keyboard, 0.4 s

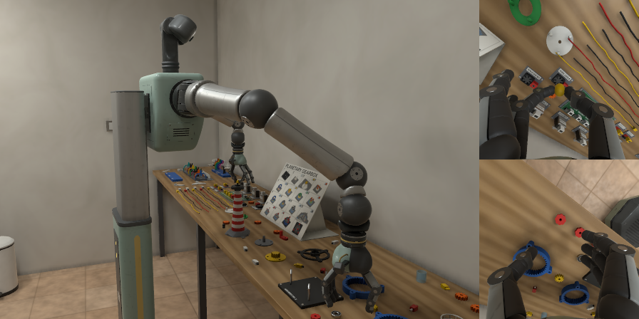R 268 496 911, -1 100 0, -86 0 52, 72, tips 0 -45 145, 23 44 147, 0 44 147, -23 44 147. L -11 446 2128, 0 100 0, -86 0 50, 12, tips 0 16 144, 23 -77 145, 0 -13 146, -23 -78 145. Base. Camera 602, 0 15 99, 100 1 0

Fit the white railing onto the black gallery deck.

R> f1 s1 L> r1 s1 x11 B -25 -118 11.9
